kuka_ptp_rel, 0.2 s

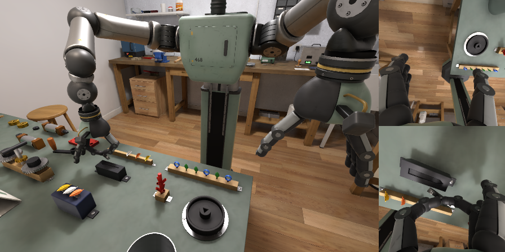R joints 107 38 -123 94 -66 12 -152, 565 -263 62, 0 0 -100, 44 -90 0, 0, tips 0 -11 129, 23 83 143, 0 7 131, -23 82 143. L joints 129 33 -134 81 -76 35 -140, 603 315 243, 0 0 -100, 0 -100 0, 126, tips 0 76 145, 23 -74 147, 0 -74 147, -23 -74 147. Torso joints 691. Base. Camera 912 215 454, -81 -33 -49, -37 93 -2

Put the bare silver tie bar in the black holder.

R: PTP_REL {A1 -0.32, A2 -3.23, A3 -0.19, A4 -2.09, A5 0.73, A6 1.09, A7 -5.53}
R: GRIP(0.0)
